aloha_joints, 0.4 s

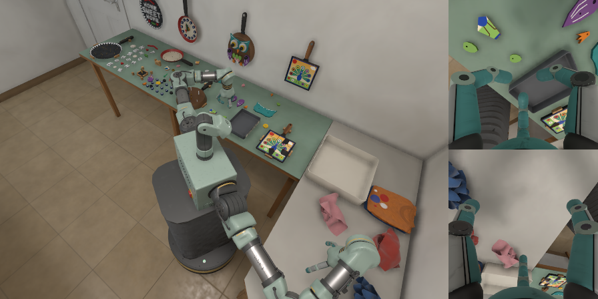R joints 160 93 -134 107 -150 154 23, 311 -538 205, 0 0 -100, -31 95 0, 142, tips 0 -82 147, 71 41 147, -71 41 147. L joints 111 86 -105 109 -127 112 10, 383 508 128, 8 4 -100, 92 39 9, 41, tips 0 31 134, 24 -14 131, -24 -14 132. Torso joints 321. Base. Camera -156 -484 1128, 29 52 -80, 91 -42 5
[1.939, 1.498, -1.835, 1.900, -2.218, 1.947, 0.168, 0.29, 0.000, 0.031, 0.134, 0.024, -0.014, 0.131, -0.024, -0.014, 0.132, 2.784, 1.623, -2.334, 1.873, -2.620, 2.693, 0.405, 1.00, 0.000, -0.082, 0.147, 0.071, 0.041, 0.147, -0.071, 0.041, 0.147, 0.321, 0.000, 0.000, 0.000]

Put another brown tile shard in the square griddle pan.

[1.937, 1.625, -1.809, 1.812, -2.266, 2.036, -0.108, 0.30, 0.000, 0.029, 0.132, 0.025, -0.015, 0.132, -0.026, -0.015, 0.132, 2.784, 1.622, -2.335, 1.873, -2.619, 2.692, 0.407, 1.00, 0.000, -0.082, 0.147, 0.071, 0.041, 0.147, -0.071, 0.041, 0.147, 0.321, 0.000, 0.000, 0.000]
